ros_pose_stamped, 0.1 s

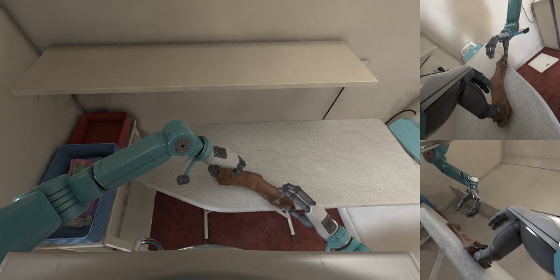R 286 -233 932, 67 56 -48, 36 31 88, 70, tips 15 4 125, 21 89 125, 4 87 125. L 353 -51 968, 1 -9 -100, -8 99 -9, 44, tips 15 -18 124, 21 -76 125, 4 -76 125. Base. Head 0 54. Camera 101 0 1503, 58 0 -81, 0 -100 0
right_pose: {position: {x: 0.2858, y: -0.2327, z: 0.9318}, orientation: {x: 0.363, y: 0.779, z: 0.463, w: 0.216}}
right_gripper: {position: 0.0696}
right_thumb: {thumb_x: 0.0153, thumb_y: 0.0038, thumb_z: 0.1246}
right_index: {index_x: 0.0211, index_y: 0.0892, index_z: 0.1255}
right_middle: {middle_x: 0.0043, middle_y: 0.0875, middle_z: 0.1251}
left_pose: {position: {x: 0.3532, y: -0.0508, z: 0.9675}, orientation: {x: -0.042, y: 0.998, z: -0.047, w: 0.002}}
left_gripper: {position: 0.0437}
left_thumb: {thumb_x: 0.0152, thumb_y: -0.0177, thumb_z: 0.1240}
left_index: {index_x: 0.0210, index_y: -0.0764, index_z: 0.1254}
left_middle: {middle_x: 0.0040, middle_y: -0.0763, middle_z: 0.1253}
base: {forward: 0.0000, left: 0.0000, turn_left: 0.000}
head: {pan: -0.001, tilt: 0.950}

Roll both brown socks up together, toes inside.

right_pose: {position: {x: 0.2858, y: -0.2329, z: 0.9284}, orientation: {x: 0.368, y: 0.783, z: 0.453, w: 0.215}}
right_gripper: {position: 0.0620}
right_thumb: {thumb_x: 0.0153, thumb_y: 0.0078, thumb_z: 0.1246}
right_index: {index_x: 0.0211, index_y: 0.0846, index_z: 0.1255}
right_middle: {middle_x: 0.0043, middle_y: 0.0825, middle_z: 0.1251}
left_pose: {position: {x: 0.3532, y: -0.0508, z: 0.9676}, orientation: {x: -0.042, y: 0.998, z: -0.047, w: 0.002}}
left_thumb: {thumb_x: 0.0151, thumb_y: -0.0178, thumb_z: 0.1240}
left_index: {index_x: 0.0211, index_y: -0.0764, index_z: 0.1250}
left_middle: {middle_x: 0.0040, middle_y: -0.0764, middle_z: 0.1253}
base: {forward: 0.0001, left: 0.0000, turn_left: 0.000}
